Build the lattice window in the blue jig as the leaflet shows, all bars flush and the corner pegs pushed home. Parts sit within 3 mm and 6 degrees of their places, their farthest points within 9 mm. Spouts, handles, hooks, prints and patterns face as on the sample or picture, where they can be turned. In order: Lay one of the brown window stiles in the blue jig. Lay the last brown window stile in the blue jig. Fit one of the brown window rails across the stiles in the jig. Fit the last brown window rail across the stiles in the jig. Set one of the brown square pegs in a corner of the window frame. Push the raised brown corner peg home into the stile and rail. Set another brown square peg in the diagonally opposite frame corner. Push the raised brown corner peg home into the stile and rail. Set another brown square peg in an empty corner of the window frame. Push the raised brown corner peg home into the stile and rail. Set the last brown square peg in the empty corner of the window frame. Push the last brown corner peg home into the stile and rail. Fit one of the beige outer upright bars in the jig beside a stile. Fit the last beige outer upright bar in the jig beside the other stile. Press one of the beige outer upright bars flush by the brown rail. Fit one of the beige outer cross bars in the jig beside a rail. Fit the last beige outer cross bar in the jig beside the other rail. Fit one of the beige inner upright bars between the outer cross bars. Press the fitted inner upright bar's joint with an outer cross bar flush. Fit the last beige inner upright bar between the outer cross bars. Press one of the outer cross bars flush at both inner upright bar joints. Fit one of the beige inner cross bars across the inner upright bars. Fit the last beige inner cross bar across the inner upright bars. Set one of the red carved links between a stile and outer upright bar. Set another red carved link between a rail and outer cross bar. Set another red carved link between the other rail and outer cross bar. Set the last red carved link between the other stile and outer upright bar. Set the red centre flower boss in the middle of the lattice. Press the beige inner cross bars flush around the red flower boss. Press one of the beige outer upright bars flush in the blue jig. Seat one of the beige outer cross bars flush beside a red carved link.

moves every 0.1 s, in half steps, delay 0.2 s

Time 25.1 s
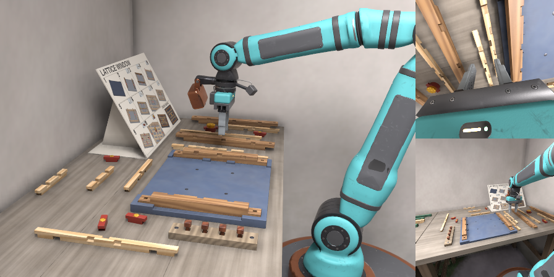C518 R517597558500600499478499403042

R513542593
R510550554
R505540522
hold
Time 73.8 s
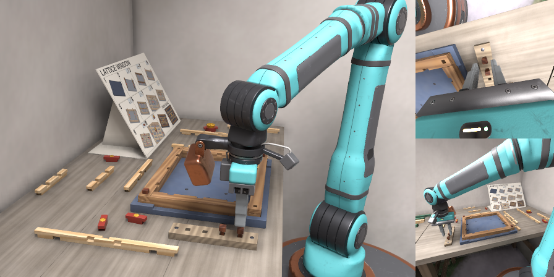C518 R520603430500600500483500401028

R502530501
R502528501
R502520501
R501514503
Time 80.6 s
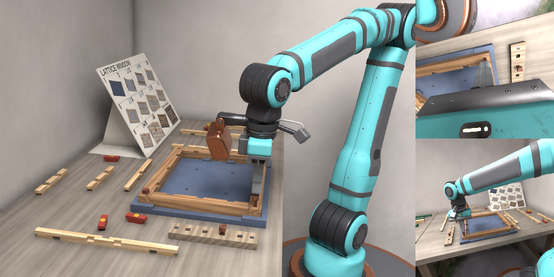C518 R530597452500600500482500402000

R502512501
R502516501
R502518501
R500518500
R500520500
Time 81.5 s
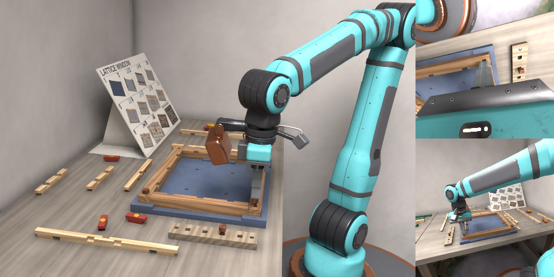C518 R530601452500600500482500402000

R504526502
R503526504
R499522502
R499526502
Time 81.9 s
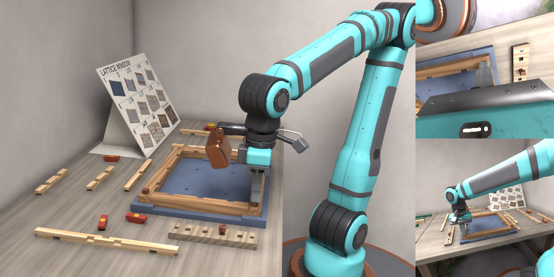C518 R530603452500600500482500402000

R499532502
R502534501
R502536501
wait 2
R502514501
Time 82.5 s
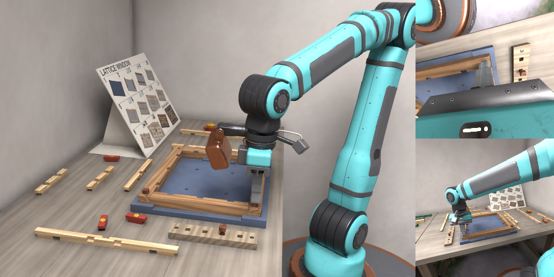C518 R530603452500600499482499402000

R499492497
R481470480
R461454457
R439456433
R428474418500500500528
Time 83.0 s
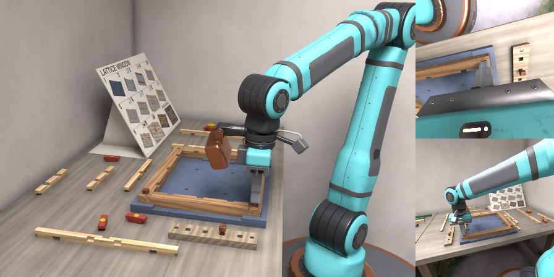C518 R530602451500600500482500402000

R424496414
R430510419
R450526442
R473534469
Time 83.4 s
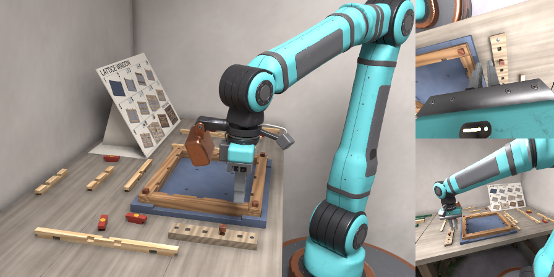C518 R518597439500600500482500402023

R491528491
hold
hold
hold
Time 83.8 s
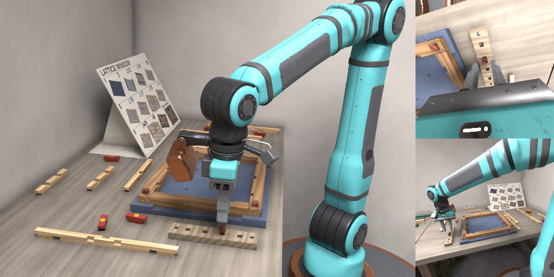C518 R512602431500600500482500402028

hold
R504510502500498500500
R505522503500496500500
R505530503
R504528502
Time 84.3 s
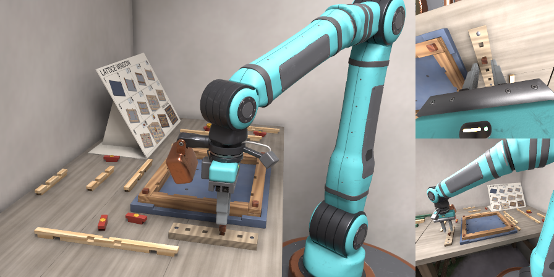C518 R511603431500600500482500402028

R502520501
R502514501
hold
hold
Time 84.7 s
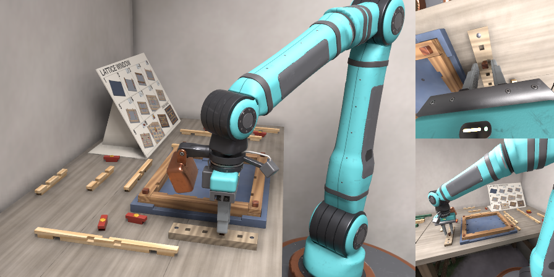C518 R512608431500600500484500401028

hold
R501498503500500500472
hold
hold
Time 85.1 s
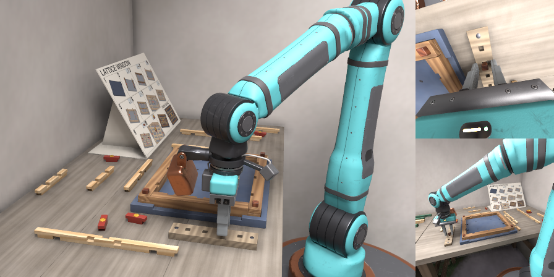C518 R512609431500600500484500401028

R502498501
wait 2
R501470503
R501444507
R493418532
R485412562
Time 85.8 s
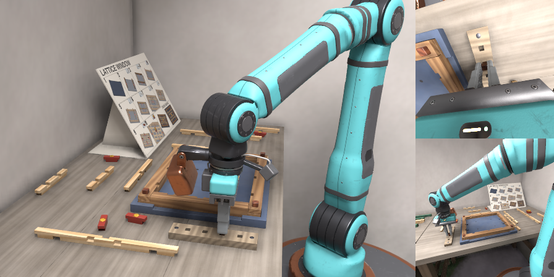C518 R512609431500600500484500401013

R476426595
R470448617
R466470628
R466486635
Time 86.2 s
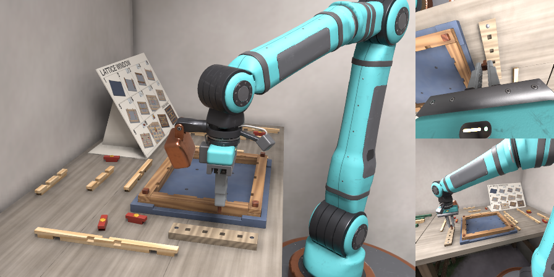C518 R510595439500600500484500401013

R466494635
R465498636
R465498636
R465498636
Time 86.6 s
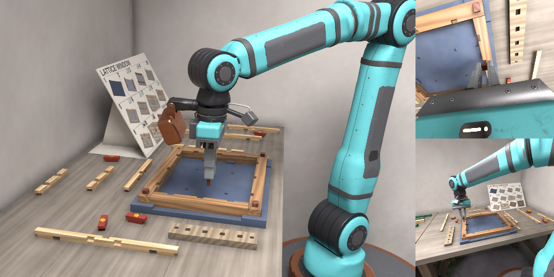C518 R504592461501600499484499401013

R465500636502502501500
R465500636
R465500636
R465500636
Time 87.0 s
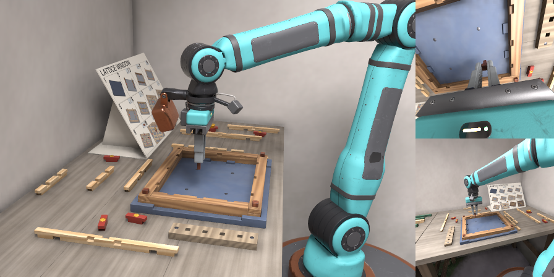C518 R498592483500600499483499401013

R463500635
R463500635
R463500635
R465504636
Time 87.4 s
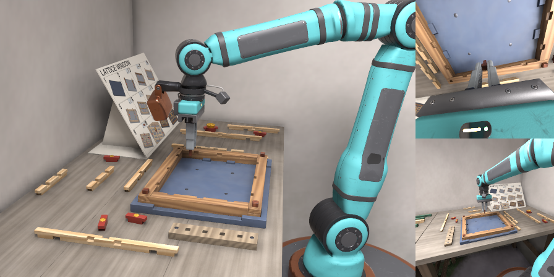C518 R492592506500600499483499402013

R466510635502502501500
R466518624
R476532591
R485542553
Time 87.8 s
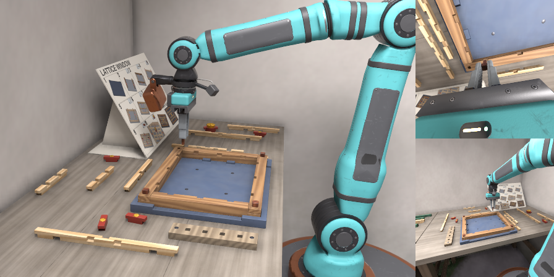C518 R486592528500600499482499402013

R496536522
R499520506
hold
hold
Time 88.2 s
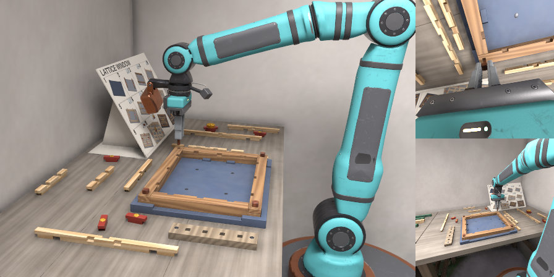C518 R483598540500600500482500402013

R500500500
hold
hold
hold
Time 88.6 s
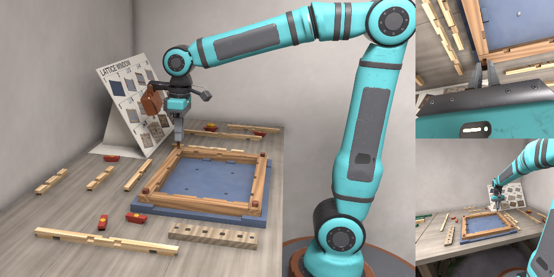C518 R483599540500600500482500402013

R503500499
R504504500
R504508500
R503510499
R502512501
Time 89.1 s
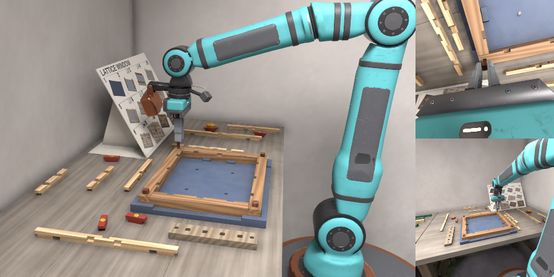C518 R483600540500600500482500402013

R500510500
R502508501
hold
hold
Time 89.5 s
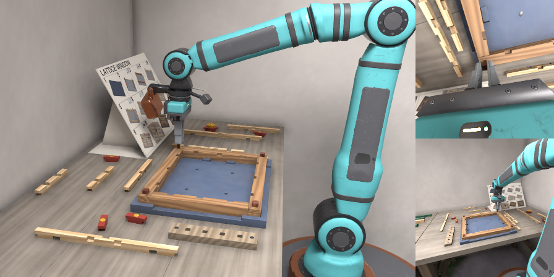C518 R483601540500600500482500402013

hold
R501500498500500500511
R501498498
hold
R502496501
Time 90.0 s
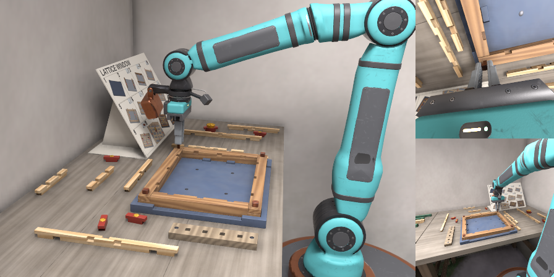C518 R483602540500600500482500402016

hold
hold
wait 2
R501480498
R500468500
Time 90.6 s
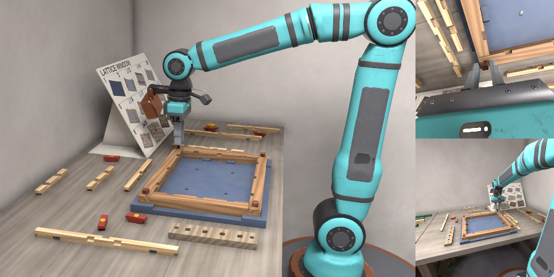C518 R483602540500600500482500402024

R500466500
hold
hold
hold
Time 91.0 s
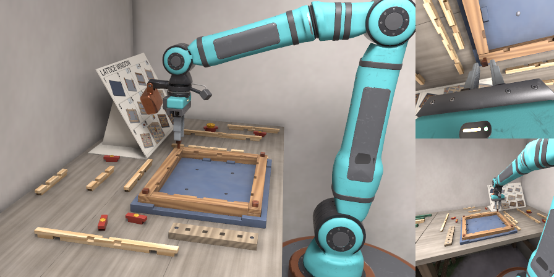C518 R482598540500600500482500402024

R503498499500500500476
hold
hold
hold
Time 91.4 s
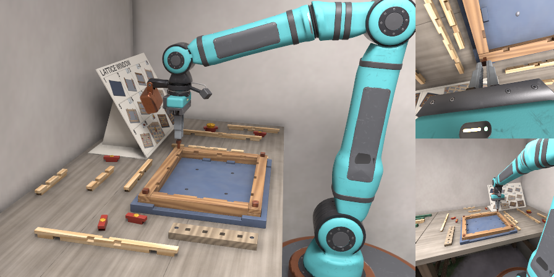C518 R482598540500600500482500402000

hold
R502504501
R502512501
R500518500
R501520498
R501516498
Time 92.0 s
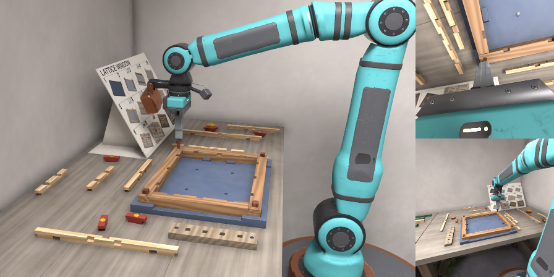C518 R483598540500600500482500402000

R500520500
R501520498
R502520496
R504520497
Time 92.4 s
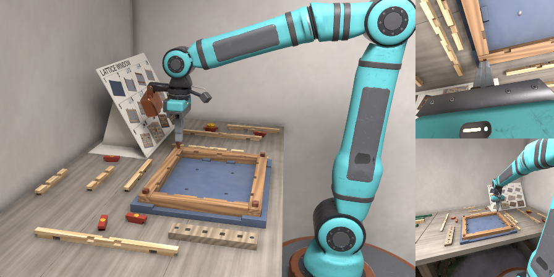C518 R482600540500600500482500402000

R504524500
R504528502500500500500
R501524503
R499522502
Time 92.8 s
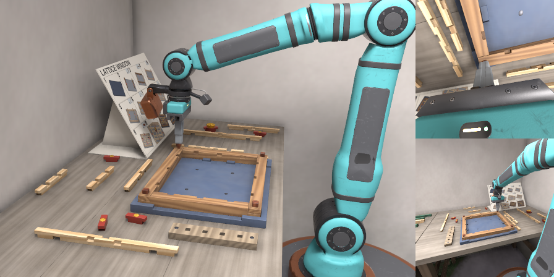C518 R483602540500600500482500402000

R497526501
R500530500
R500534500
hold
R500536500
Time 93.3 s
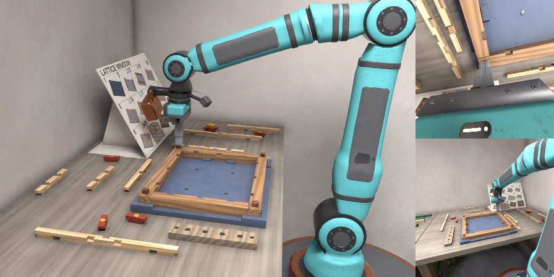C518 R483603540500600500482500402000

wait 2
R502510501
R506486505
R528466525
R555452547
R585458568
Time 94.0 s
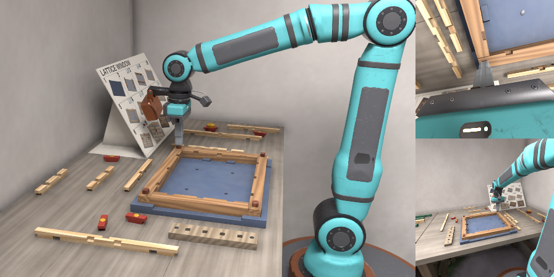C518 R483603540500600500482500402000

R596480578502500501524
R593514579500500500500
R582538569
R555554547
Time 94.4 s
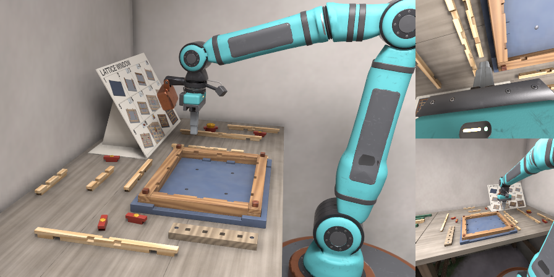C518 R496597551500600500482500402000

R531556524
R512540508
hold
R502504501
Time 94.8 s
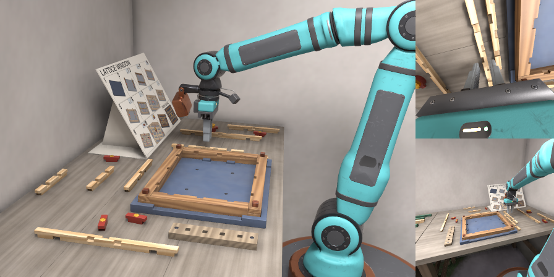C518 R504605559499600499482499402024

hold
hold
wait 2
R503512499
R503526499
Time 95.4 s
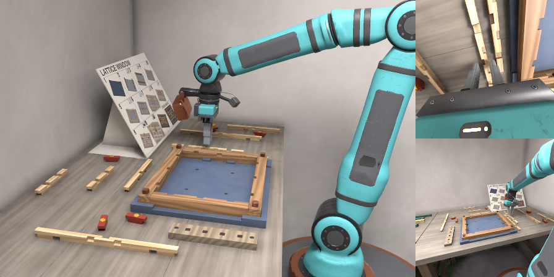C518 R504607559500600500482500402024

R503536499
R501534498
R501524498
R501514498
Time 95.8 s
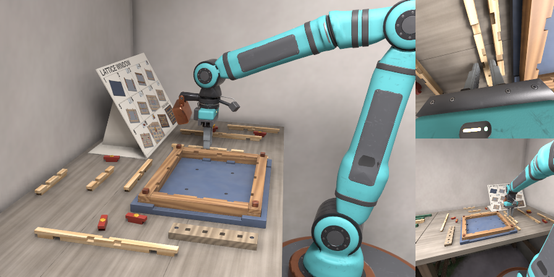C518 R504611559500600500482500402024

R502506501
hold
hold
hold
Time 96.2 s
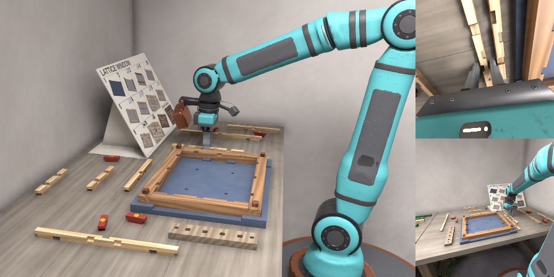C518 R504615559500600500482500402024

R501498498500500500476
hold
hold
hold
hold
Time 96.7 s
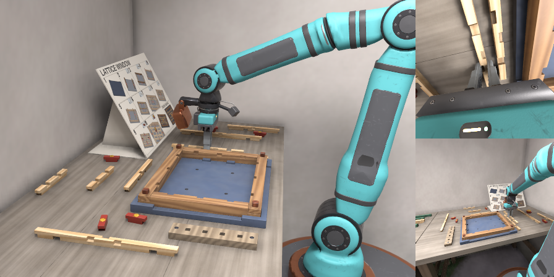C518 R504615559500600500482500402014

hold
R503472499
R502444496
R505414480
R510404456
R516420421
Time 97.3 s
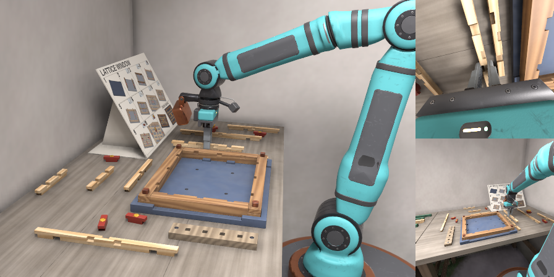C518 R504612559500600500482500402014

R521444392
R524472374500500500500
R525490367
R525504370
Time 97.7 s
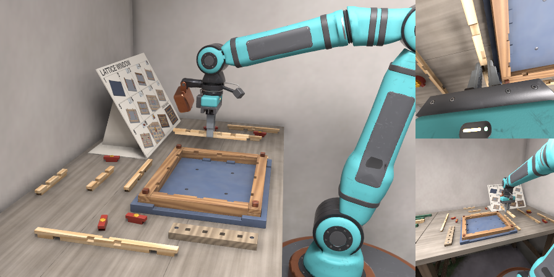C518 R507597546500600500482500402014

R524518378
R516532412
R509544449
R505538480
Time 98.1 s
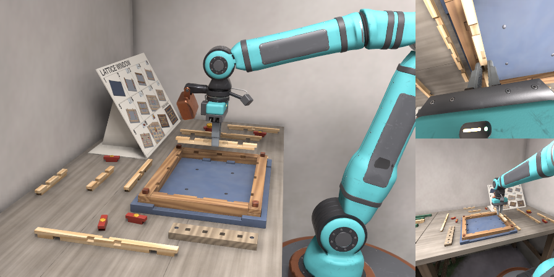C518 R510598527500600501482501402014

hold
R503508499
hold
hold
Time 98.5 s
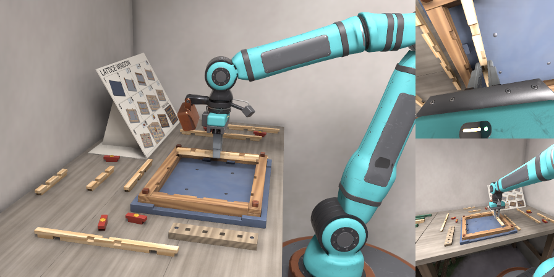C518 R511604520500600500482500402014

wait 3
R503502499
R503506499
R503510499
R500512500
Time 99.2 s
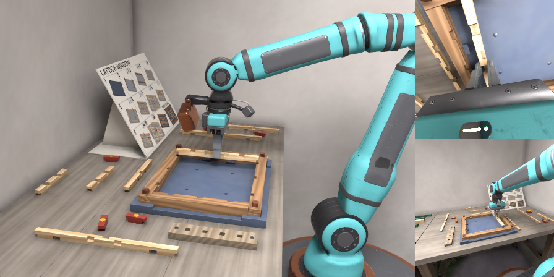C518 R511604520500600500482500402014

R500512500
R502512501
R503512499
R503514499
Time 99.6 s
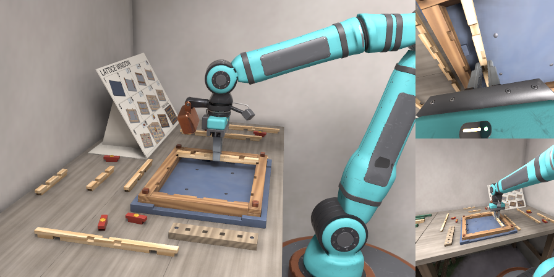C518 R511606520500600500482500402014

R503514499499500497500
R502514501
R500514500
R500512500
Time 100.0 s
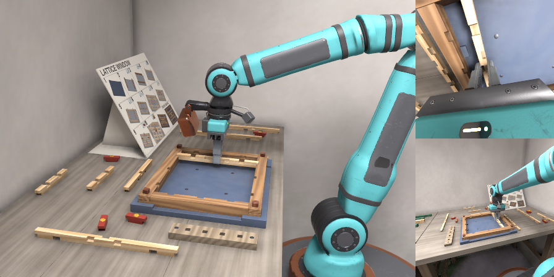C518 R511608520499600500482500402014

hold
hold
R500504500500500500510
R500500500
R500498500
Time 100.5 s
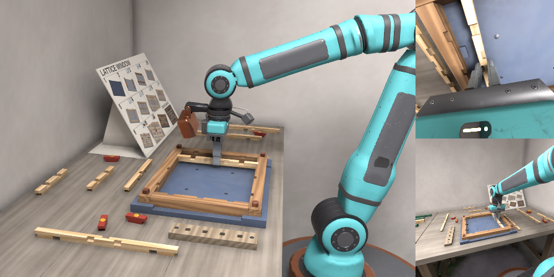C518 R511609520500600500482500402014

R503492499
hold
hold
hold
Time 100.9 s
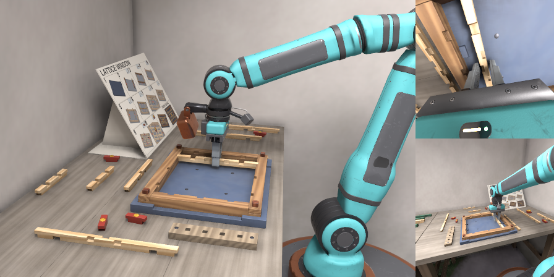C518 R511610520501600500482500402024

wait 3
R502474501
R505448507
R515428534
R529430563
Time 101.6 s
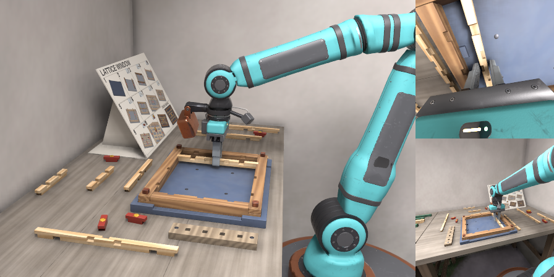C518 R511609520501600500482500402024

R540452595
R547478610502500501504
R547512610
R543538599
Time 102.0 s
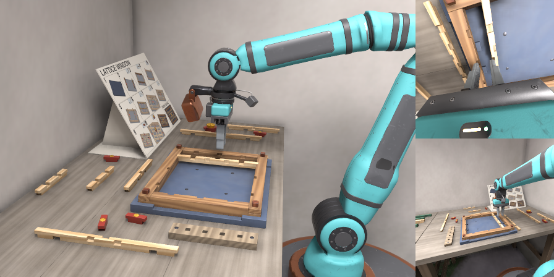C518 R514598529500600499482499402024

R531556569
R517558537
R507542512
R503522504
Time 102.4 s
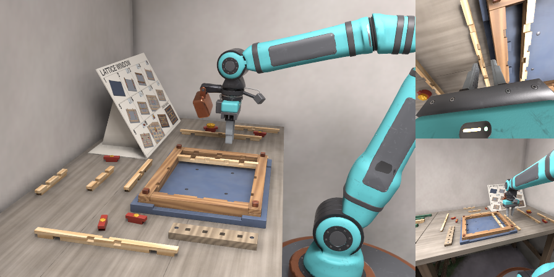C518 R521602545500600499482499402028

hold
hold
hold
R503514499
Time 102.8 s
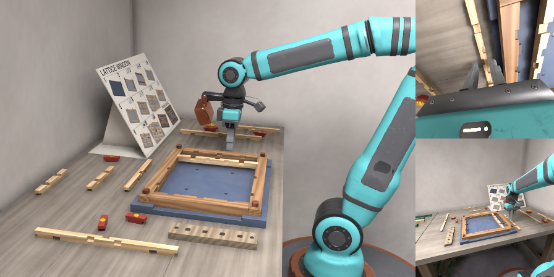C518 R522607547500600500482500402028

R503526499
R503536499
R500534500
R500526500
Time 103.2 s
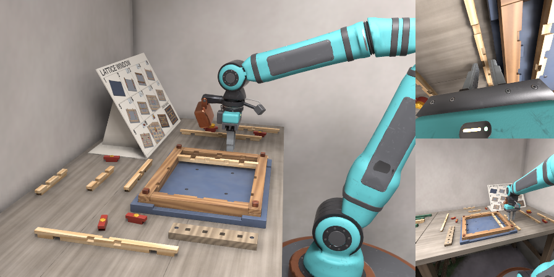C518 R522610547500600500482500402028

R502516501
R503506499
hold
hold
